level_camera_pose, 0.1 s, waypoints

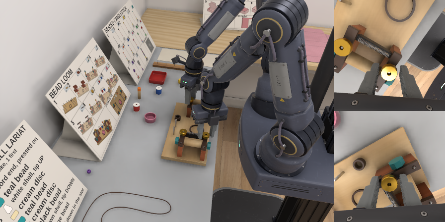R 125 720 1004, 0 100 0, 56 0 83, 34. L 167 719 793, -1 100 0, 97 0 26, 34. Base. Camera 813, 3 62 79, 100 -4 0
R531680501500600500556500583034 L542680448499600500597500526034 B500500500

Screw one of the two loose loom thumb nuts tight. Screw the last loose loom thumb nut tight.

R531680501500600500505500600034 L542680448500600500569500572034
